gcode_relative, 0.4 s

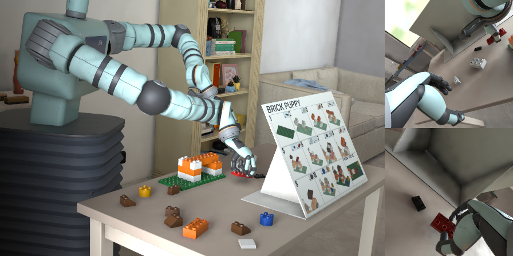R 594 -42 17, 0 -1 -100, 75 -66 1, 16, tips 14 19 91, 14 59 92, 6 36 54. L 500 202 101, 0 0 -100, -100 9 0, 46, tips 12 -10 104, 17 -68 105, 3 -68 105. Base. Camera 658 -1454 467, -15 96 -22, 99 17 5

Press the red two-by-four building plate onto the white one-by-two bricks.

T1 G91 G1 X-17.5 Y-6.1 Z43.1 A1.4 B0.6 C14.9 S1.1
T1 M100 (middle) 0.0 1.0 -1.5
T2 G91 G1 X0.0 Y0.0 Z0.0 A0.0 B0.0 C0.0 S45.7
